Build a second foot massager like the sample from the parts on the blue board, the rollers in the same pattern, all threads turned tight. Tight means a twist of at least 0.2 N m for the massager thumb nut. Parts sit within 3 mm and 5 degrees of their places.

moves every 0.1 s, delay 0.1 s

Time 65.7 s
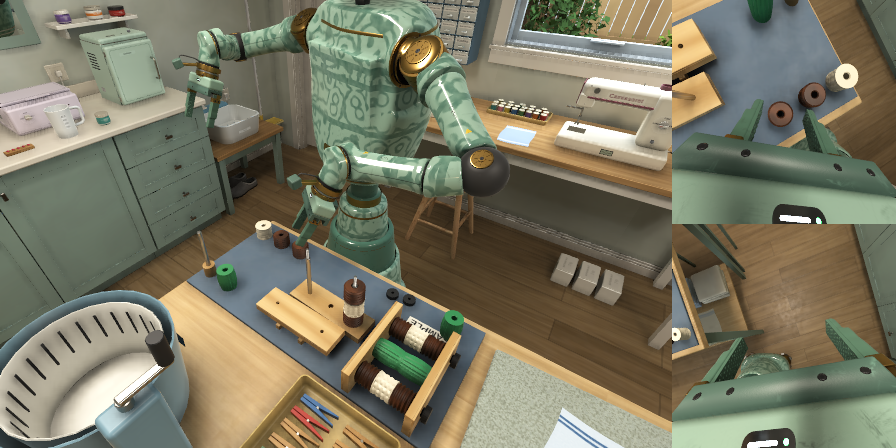C538 R397608520471590468427500568110e413575608 L475645429451587490479500598057e566584403

hold
hold
hold
L500512500
L500523500
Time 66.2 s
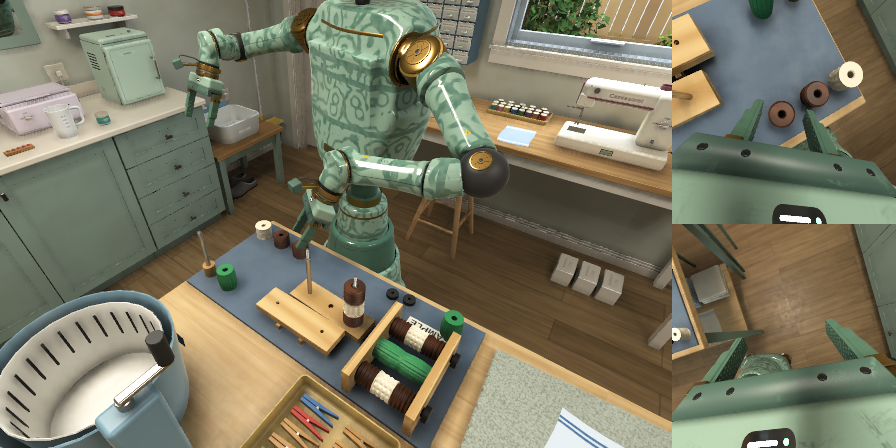C538 R397608520471590468427500568110e413575608 L476647428451587490479500598057e566584403

L501522500
L501515500
L500508500
L500503500500500499460
L500501500500500499460
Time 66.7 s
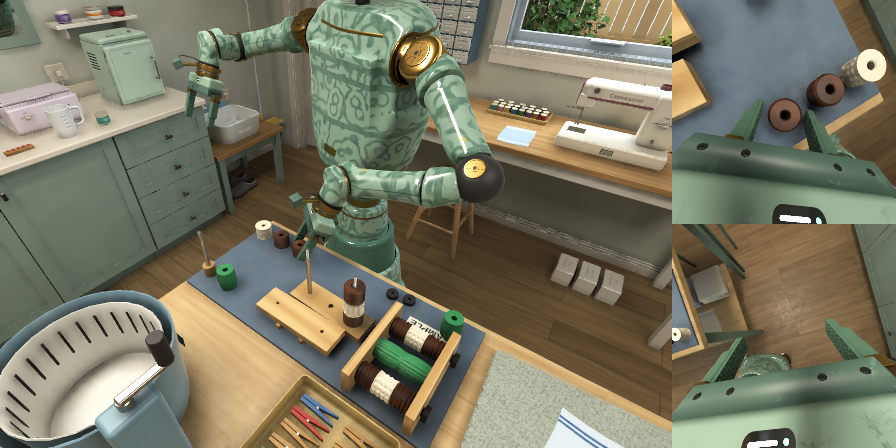C538 R397608520471590468427500568110e413575608 L476655428452587490479500598046e566588405

L500501500500500500460
L500501500500500500490
L500501500500500500490
L500501500500500500490
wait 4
L502485498
L504469494
